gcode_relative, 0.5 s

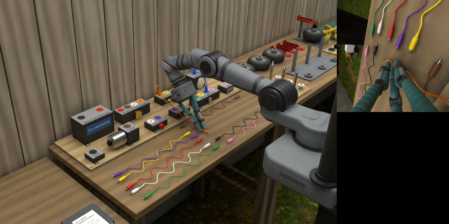R 536 23 18, -65 -1 -76, 37 87 -32, 10. Base. Camera -401 1159 937, 61 -61 -50, -70 -71 1

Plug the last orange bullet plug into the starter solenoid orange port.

G91 G1 X0.6 Y-0.4 Z12.6 A0.0 B0.0 C0.0 S0.4
